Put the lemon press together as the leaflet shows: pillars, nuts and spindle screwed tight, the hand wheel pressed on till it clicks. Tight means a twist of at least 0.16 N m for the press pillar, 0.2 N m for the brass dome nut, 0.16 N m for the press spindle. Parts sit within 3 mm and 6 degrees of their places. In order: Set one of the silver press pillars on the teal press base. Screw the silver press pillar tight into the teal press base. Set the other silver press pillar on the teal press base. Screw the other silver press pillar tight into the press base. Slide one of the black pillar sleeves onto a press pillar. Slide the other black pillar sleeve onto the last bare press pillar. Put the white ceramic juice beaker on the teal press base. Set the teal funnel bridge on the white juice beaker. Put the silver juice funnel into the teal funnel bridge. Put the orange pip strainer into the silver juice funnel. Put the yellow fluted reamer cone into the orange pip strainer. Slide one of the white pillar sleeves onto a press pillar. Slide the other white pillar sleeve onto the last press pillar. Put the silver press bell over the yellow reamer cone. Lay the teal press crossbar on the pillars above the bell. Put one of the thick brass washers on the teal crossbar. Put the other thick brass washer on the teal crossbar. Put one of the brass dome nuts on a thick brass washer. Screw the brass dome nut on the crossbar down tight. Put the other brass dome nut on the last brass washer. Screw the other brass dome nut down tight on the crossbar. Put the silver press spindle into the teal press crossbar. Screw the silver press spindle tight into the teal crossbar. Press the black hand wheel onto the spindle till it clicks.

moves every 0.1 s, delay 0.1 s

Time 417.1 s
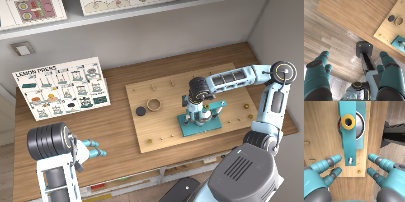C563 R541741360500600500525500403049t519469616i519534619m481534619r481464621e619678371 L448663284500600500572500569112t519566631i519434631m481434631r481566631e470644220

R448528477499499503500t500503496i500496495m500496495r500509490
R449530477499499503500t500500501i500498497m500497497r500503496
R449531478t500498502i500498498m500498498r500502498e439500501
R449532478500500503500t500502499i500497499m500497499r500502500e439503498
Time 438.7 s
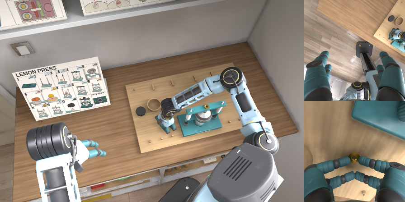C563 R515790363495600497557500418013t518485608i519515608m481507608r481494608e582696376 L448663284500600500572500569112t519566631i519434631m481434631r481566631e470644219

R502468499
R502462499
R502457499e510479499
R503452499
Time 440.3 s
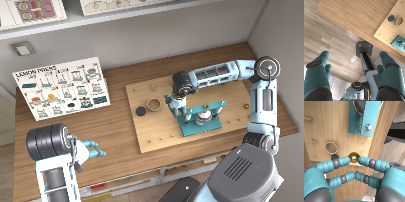C563 R525734363494600498537501407013t518485609i519514608m481507608r481494609e603674373 L448663283500600500572500569112t519566631i519434631m481434631r481566631e470644219

R533480497500509499500
R531491497500508499500
R528500497500506499500
R522506498500504499500
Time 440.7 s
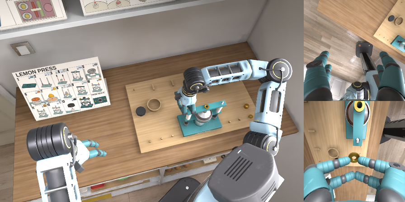C563 R534728362494600499528501404013t518485609i519514608m481507608r481494609e612674371 L448663284500600500572500569112t519566631i519434631m481434631r481566631e470644219

R516510498
R509510498i500497499m500497498r500503498
R505508499i500499500m500498499r500502499
R502505499
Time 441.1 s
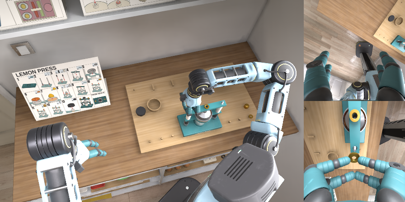C563 R539730362495600499526501403013t518485609i519514608m481507608r481494609e618677371 L448663284500600500572500569112t519566631i519434631m481434631r481566631e470644220

R501503499t500501499i500498499
hold
hold
hold
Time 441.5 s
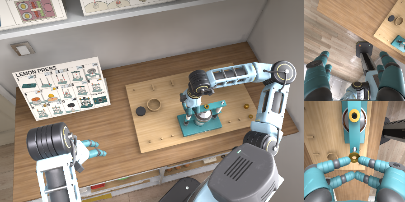C563 R539731362495600499526500403013t518485608i519514609m481507609r481494609e618678371 L448663284500600500572500569112t519566631i519434631m481434631r481566631e470644220

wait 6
R500499498
hold
hold
hold
hold
R501506499
R501513499
R501518499
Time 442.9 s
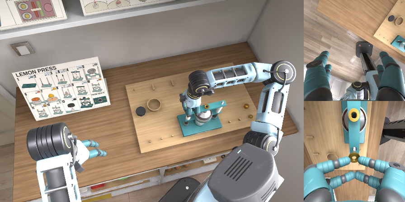C563 R539732362495600499526500403013t518485608i519514609m481507609r481494609e618678371 L448663284500600500572500569112t519566631i519434631m481434631r481566631e470644220

R501519499
R501518499
R501516499
R501515499
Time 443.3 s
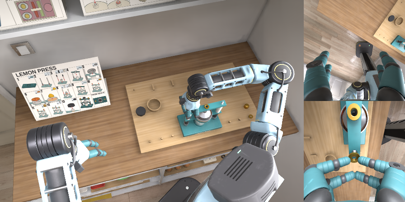C563 R539738362495600499526500403013t518485608i519514609m481507609r481494609e618679371 L448663284500600500572500569112t519566631i519434631m481434631r481566631e470644220

R501513499
R501509499
R501505499t500501500i500497497
hold
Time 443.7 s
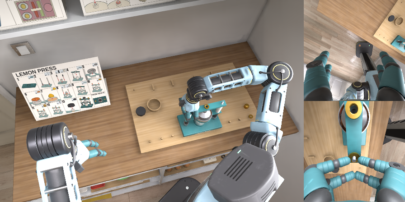C563 R539742362495600499526500403013t518485608i519514609m481507609r481494609e618681372 L448663284500600500572500569112t519566631i519434631m481434631r481566631e470644220

hold
hold
Ri500498500m500498499
R501500499500499500500t500501500i500499500m500499500r500501500
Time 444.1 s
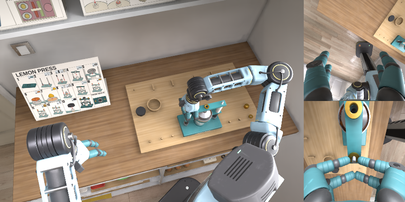C563 R539742362495600499526500403013t518485609i519514608m481507609r481494609e618681372 L448663284500600500572500569112t519566631i519434631m481434631r481566631e470644220

Rt500499500i500501500m500501500r500499500
R501498499t500496500i500503500m500503500r500497500e499496499
R500487499500500500500t500494500i500506500m500505500r500495500
R502475499m500510500r500488500
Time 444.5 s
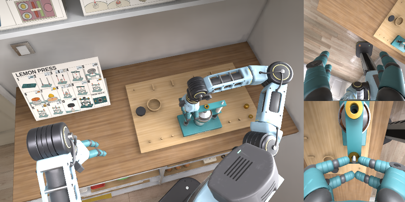C563 R539742362495600499526500404016t518483609i519515608m481509609r481492609e618681372 L448663284500600500572500569112t519566631i519434631m481434631r481566631e470644220

R513465500500499500500t500493501i500509501m500515500r500484500
R528463501500494500500t500496500i500506501
R550469503500483500500t500497500
R570478504500471500500
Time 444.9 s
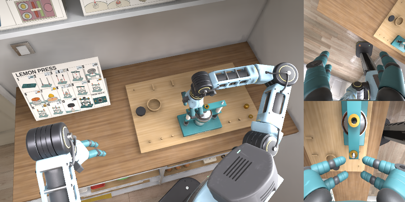C563 R543732362495600499529501404031t518476610i519523609m481522609r481478610e621680370 L448663284500600500572500569112t519566631i519434631m481434631r481566631e470644220

R585489505500460499500i500501500
R592499504500453499500m500501500r500499500
R595508504500449498500
R594515504500448498500e551563433
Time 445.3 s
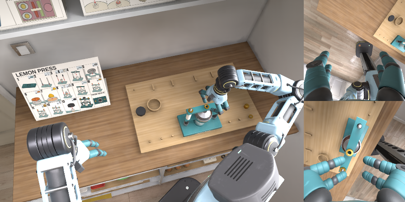C563 R568729365494600497564502424033t518475609i519524609m481524609r481476610e641695361 L448663284500600500572500569112t519566631i519434631m481434631r481566631e470644220

R594522505500447498500e545545422
R594528505500448497500e542525413
R594534506501448497500e536504408
R592540506501448497500e529484410
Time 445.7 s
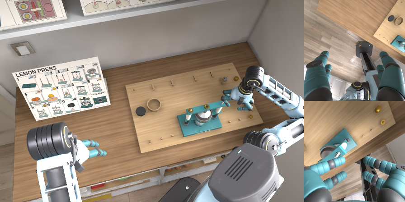C563 R596736367495600494595503469033t518475609i519524609m481525609r481475610e657713339 L448663284500600500572500569112t519566631i519434631m481434631r481566631e470644220

R588547507502447497500e520466419
R583554508502447497500e513455433
R575562509503447497500e506463451
R566568509503449498500e502475469
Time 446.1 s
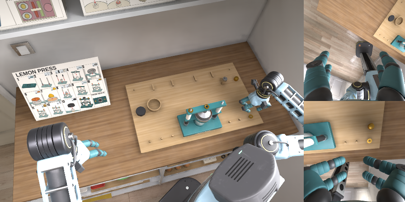C563 R622751370499600493597502524033t518475609i519525609m481525609r481475610e665707313 L448663283500600500572500569112t519566631i519434631m481434631r481566631e470644220

R552574507502455498500e500486488
R539576505502464498500e500481506
R524568502501476498500e501479515
R514555500e500485519
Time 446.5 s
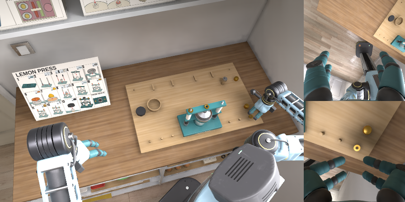C563 R637773373502600495577501564033t518475609i519525609m481525609r481475610e665700308 L448663284500600500572500569112t519566631i519434631m481434631r481566631e470644220

R507535498
R503519498
hold
R501502498501499500500
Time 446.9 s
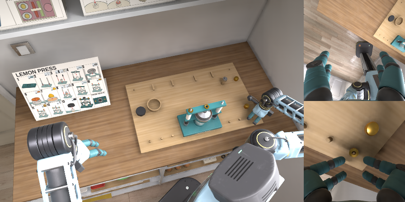C563 R639784374504600496572500570033t518475609i519525609m481525609r481475610e665696313 L448663284500600500572500569112t519566631i519434631m481434631r481566631e470644220

hold
hold
R500500499
hold
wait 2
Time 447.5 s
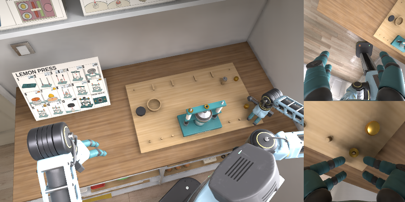C563 R639785373504600496571500570033t518475609i519525609m481525609r481475610e665696313 L448663284500600500572500569112t519566631i519434631m481434631r481566631e470644220

R499506499
R499513499
R499517499
R499516499
R499511499
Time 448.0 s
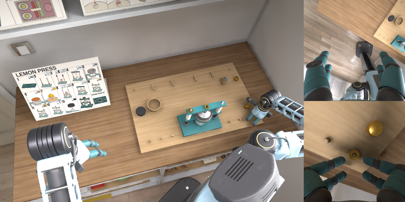C563 R639788373504600496571500570033t518475609i519525609m481525609r481475610e665697314 L448663284500600500572500569112t519566631i519434631m481434631r481566631e470644220

hold
hold
Rt500505500i500495500m500495500r500504500
hold
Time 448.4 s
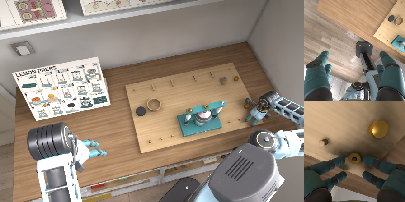C563 R639791374504600496571500570033t518475609i519525609m481525609r481475610e665697316 L448663284500600500572500569112t519566631i519434631m481434631r481566631e470644220

Rt500505500i500495500m500495500r500504500
Rt500505500i500495500m500495500r500505500
Rt500505500i500495500m500495500r500505500
Rt500505500i500495500m500495500r500505500
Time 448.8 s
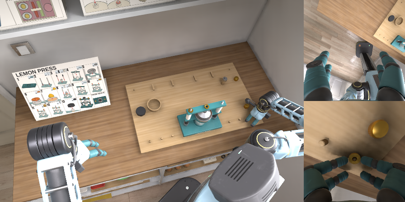C563 R639791373504600496571500570022t518481609i519519609m481519609r481480609e665697316 L448663284500600500572500569112t519566631i519434631m481434631r481566631e470644220

Rt500501500i500499500m500495500r500505500
Ri500501500m500495500r500505500
Rm500495500r500505500
Rm500495500r500505500
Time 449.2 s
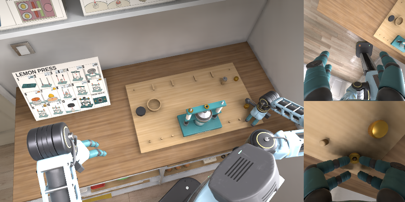C563 R639791373504600496571500570016t518484609i519517609m481514609r481486609e665697316 L448663284500600500572500569112t519566631i519434631m481434631r481566631e470644220

Rm500495500r500505500
Rm500495500r500505500
Rm500495500r500505500
Rt500501499i500499499m500499499r500501499
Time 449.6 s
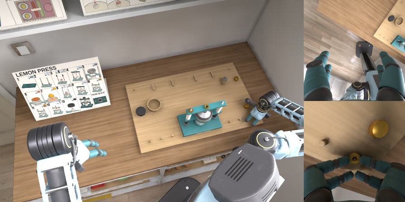C563 R639791373504600496571500570017t518484609i519517609m481508609r481491609e665697316 L448663284500600500572500569112t519566631i519434631m481434631r481566631e470644220

Rt500503498i500496498m500498497r500502497
Ri500495498m500498497r500503497
Rt500503499m500497497
hold
hold
hold
Ri500496498
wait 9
R501498499
R500496499
R500492499
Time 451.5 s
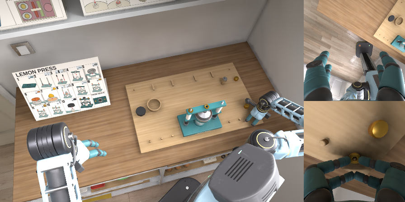C563 R639791373504600496571500570013t518486608i519516608m481506608r481493608e665697315 L448663284500600500572500569112t519566631i519434631m481434631r481566631e470644220

R499489499
R497484499e501499492
R494480499500499500500
R489475499500496500500
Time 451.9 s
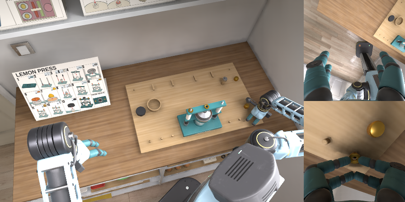C563 R639788373504600496571500570013t518486609i519515608m481506608r481493608e665696314 L448663284500600500572500569112t519566631i519434631m481434631r481566631e470644220

R485471499500493500500
R479467499500489500500
R474464500500485500500e500496500
R470461500500482500500
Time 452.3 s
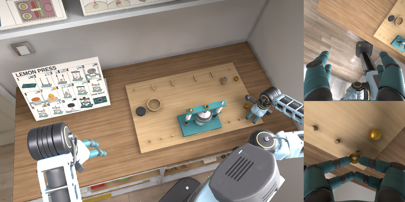C563 R635780373504600497567500574013t518486609i519515608m481506608r481493608e665695313 L448663284500600500572500569112t519566631i519434631m481434631r481566631e470644220

R468460500500479500500
R467459500500477500500
R466459500500476500500e498499514
R465459500499475500500e500502515
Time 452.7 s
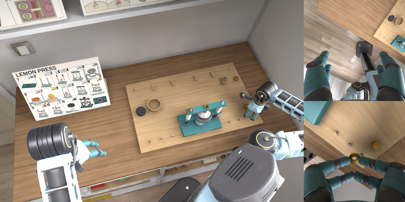C563 R625767374505600498550499587013t518486609i519515608m481506608r481493608e665693314 L448663284500600500572500569112t519566631i519434631m481434631r481566631e470644220

R465459500499475500500
R464459500499475500500
R463459500500475501500
R463460501500475501500
